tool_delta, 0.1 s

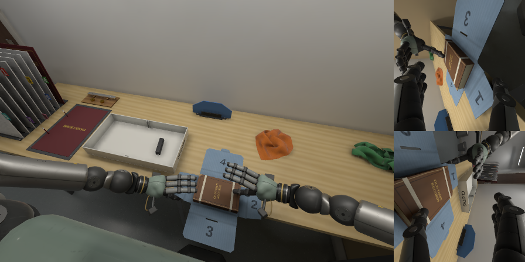R 135 588 261, -86 35 38, -32 -94 15, 126, tips 0 -72 146, 23 74 147, 0 74 147, -23 74 147. L -49 638 245, 89 46 3, -46 89 -2, 126, tips 0 76 145, 23 -74 147, 0 -74 146, -23 -74 147. Base. Camera 699, 0 75 66, 100 0 0

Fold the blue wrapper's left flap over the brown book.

R500498502500501500499t500495498i500500500m500500501r500500500 L501474492500508504500t500499500i500501500m500500500r500500500 B500500500
